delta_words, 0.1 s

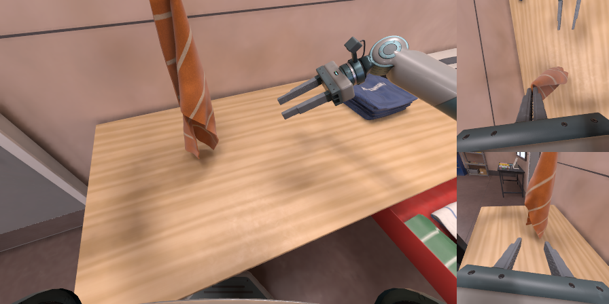R 171 347 467, -82 57 -1, 0 0 100, 61. L -128 55 480, 3 91 42, 30 40 -87, 3. Base. Head 0 50. Camera 1434, 0 77 64, 100 0 0

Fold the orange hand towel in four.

R right 0 L right 1 up 13 tipnear 2 ccw 8 tipright 5 open 3 B500500500
